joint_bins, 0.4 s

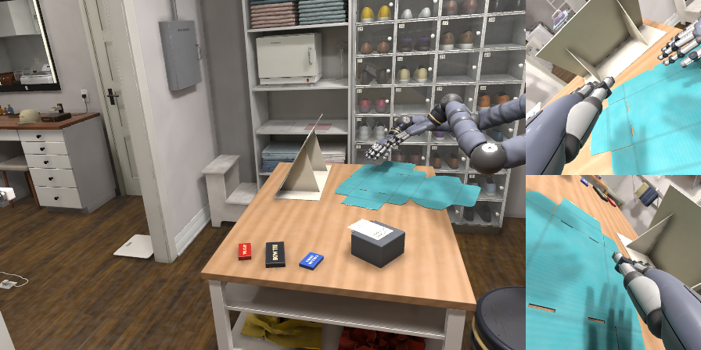R joints 55 36 -46 66 89 -55 -47, 687 -204 883, 18 19 -97, 56 78 26, 28, tips 56 104 75, 26 141 101, 5 154 102, -18 145 98, -40 121 88. L joints 75 22 -65 104 41 -97 64, 572 31 1021, 6 0 -100, -100 5 -6, 29, tips 56 -104 75, 27 -142 98, 5 -154 101, -18 -145 98, -40 -121 87. Torso joints 670. Base. Camera 648 1600 1523, 31 -88 -36, -95 -31 -7

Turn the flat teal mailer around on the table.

116 119 128 107 135 141 101 76 129 128 128 128 128 128 128 128 128 128 128 128 128 128 128 94 167 114 188 96 147 141 80 129 128 128 128 127 127 128 129 129 128 128 128 128 128 128 128 128 128 128
